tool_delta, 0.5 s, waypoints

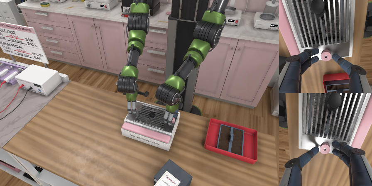R -67 778 708, 1 100 -1, -13 -1 -99, 33, tips 0 -26 145, 12 25 146, -12 25 147. L 127 778 626, 0 100 -1, 59 1 81, 34, tips 0 26 146, 12 -25 147, -12 -25 146. Base. Camera 887, -3 69 73, 100 5 0

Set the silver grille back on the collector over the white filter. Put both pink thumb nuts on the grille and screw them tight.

R501498500501500361500t500500500i500500500m500500500 L499502499499500360499t500500500i500500500m500500500 B500500500
